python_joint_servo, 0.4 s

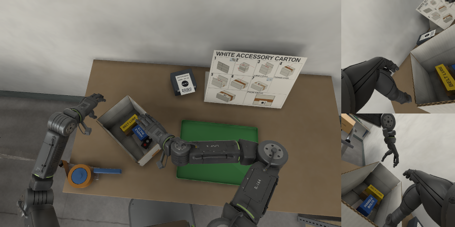R joints 64 53 -85 135 15 -52 65, 452 -49 235, 33 24 -91, 74 54 41, 81, tips 13 -31 89, 18 110 90, 3 111 91, -11 111 88, -25 104 72. L joints 40 36 -33 99 51 -64 1, 598 152 220, 17 -12 -98, -81 55 -20, 71, tips 13 1 104, 17 -81 105, 3 -84 105, -11 -84 102, -23 -80 90. Torso joints 760. Base. Camera 237 -105 1066, 32 -5 -95, -17 -99 0
right.servo_j([1.110, 0.923, -1.480, 2.360, 0.263, -0.911, 1.130])
right.gripper.move(0.081)
right.move_thumb(0.013, -0.031, 0.089)
right.move_index(0.018, 0.110, 0.090)
right.move_middle(0.003, 0.111, 0.091)
right.move_ring(-0.011, 0.111, 0.088)
right.move_little(-0.025, 0.104, 0.072)
left.servo_j([0.701, 0.622, -0.581, 1.726, 0.893, -1.115, 0.020])
left.gripper.move(0.071)
left.move_thumb(0.013, 0.001, 0.104)
left.move_index(0.017, -0.081, 0.105)
left.move_middle(0.003, -0.084, 0.105)
left.move_ring(-0.011, -0.084, 0.102)
left.move_little(-0.023, -0.080, 0.090)
torso.move(0.760)
base.move(0.000, 0.000, 0.000)

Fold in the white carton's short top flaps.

right.move_thumb(0.012, -0.031, 0.089)
right.move_ring(-0.010, 0.111, 0.087)
right.move_little(-0.025, 0.105, 0.070)
left.gripper.move(0.055)
left.move_thumb(0.012, -0.008, 0.104)
left.move_index(0.017, -0.072, 0.105)
left.move_middle(0.003, -0.077, 0.105)
left.move_ring(-0.010, -0.076, 0.102)
left.move_little(-0.023, -0.071, 0.092)
